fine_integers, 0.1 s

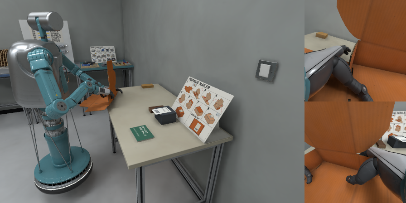R 429 -78 863, 20 63 -75, 96 -28 1, 50, tips 15 17 124, 21 82 126, 3 82 126. L 501 93 800, 13 -90 -41, -99 -7 -16, 96, tips 18 38 105, 22 -130 107, 4 -130 108. Base. Camera 309 -1383 1366, 33 86 -40, 93 -36 1
42898,-7780,86267,-20801,-15705,-7982,5027,1507,1671,12442,2084,8195,12585,330,8201,12597,50135,9341,79984,15407,-15832,11565,9600,1780,3786,10452,2154,-12992,10691,388,-13023,10796,0,0,0

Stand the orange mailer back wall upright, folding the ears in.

42303,-6762,86305,-20443,-15821,-7789,3427,1553,1661,12424,2184,6695,12385,530,6901,12297,50618,8861,79233,15415,-16048,12173,9600,-23,2964,10969,2161,-12987,10698,393,-13029,10789,21,-3,-1
